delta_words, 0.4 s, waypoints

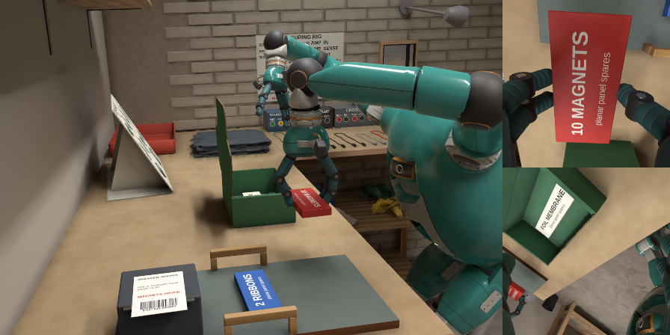R 61 238 1398, -5 90 -44, 62 37 69, 126, tips 0 -75 145, 12 74 147, -12 74 147. L 99 316 905, 1 100 1, -98 1 -19, 53, tips 0 35 146, 12 -35 147, -12 -36 146. Base. Camera 455, -1 27 96, 100 3 0

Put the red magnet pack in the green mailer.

R right 0 tipaway 0t500500500i500500500m500500500 L left 53 down 4 away 136 cw 2 close 15t500492499i500509499m500506499 B500500500
